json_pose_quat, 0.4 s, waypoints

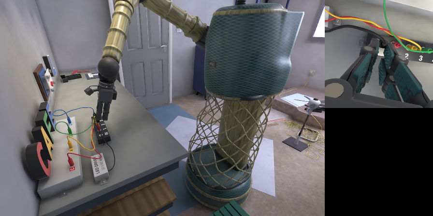R 840 -4 141, 29 -8 -95, -7 -100 6, 12. Base. Camera 865 716 516, -38 -80 -46, -90 44 -2
{"arm": {"position": [0.840, -0.004, 0.141], "rotation": [0.034, 0.988, -0.032, 0.148], "gripper": 0.012}, "base": [0.000, 0.000, 0.000]}

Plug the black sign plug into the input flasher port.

{"arm": {"position": [0.842, -0.004, 0.132], "rotation": [0.012, 0.983, -0.062, 0.171], "gripper": 0.000}}
